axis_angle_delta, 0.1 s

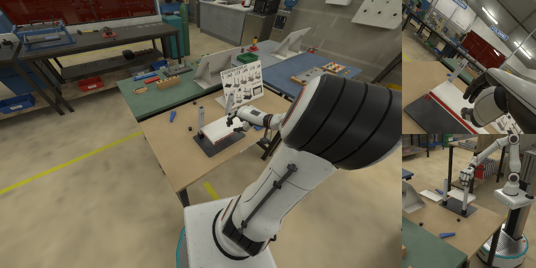R 515 -145 186, 37 22 -90, 76 49 43, 22, tips 21 45 177, 33 88 178, 9 88 178, -14 57 94, -30 55 85. Base. Head -11 49. Camera 17 140 756, 64 -13 -76, -20 -98 0

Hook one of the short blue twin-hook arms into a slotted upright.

position: 0.0 0.0 0.8; rotation: 0.58 -0.34 0.74 0.2; gripper: 2.2; thumb: 0.0 0.1 0.0; index: 0.0 0.0 0.0; ring: 0.0 0.0 0.0; little: 0.0 0.0 0.0
base: 0.0 0.0 0.0
